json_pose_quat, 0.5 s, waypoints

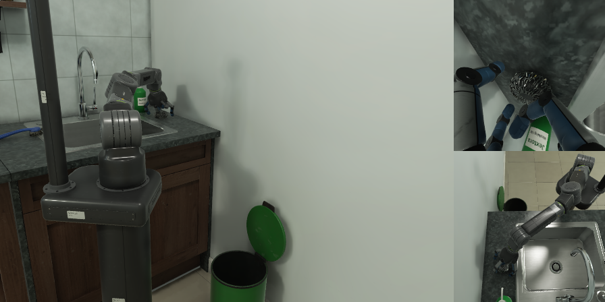R 821 63 876, 52 -3 -86, 5 100 0, 109, tips 0 -63 147, -21 0 94, 0 63 146, -51 0 147. Camera -989 -356 1320, 94 3 -33, 5 -100 5
{"arm": {"position": [0.821, 0.063, 0.876], "rotation": [0.269, 0.024, 0.963, -0.008], "gripper": 0.109, "thumb": [0.000, -0.063, 0.147], "index": [-0.021, 0.000, 0.094], "middle": [0.000, 0.063, 0.146], "ring": [-0.051, 0.000, 0.147]}}

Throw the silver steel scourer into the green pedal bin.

{"arm": {"rotation": [0.267, 0.027, 0.963, -0.009], "gripper": 0.078, "thumb": [0.000, -0.042, 0.147], "index": [-0.020, 0.000, 0.095], "middle": [0.000, 0.050, 0.149], "ring": [-0.050, 0.000, 0.146]}}
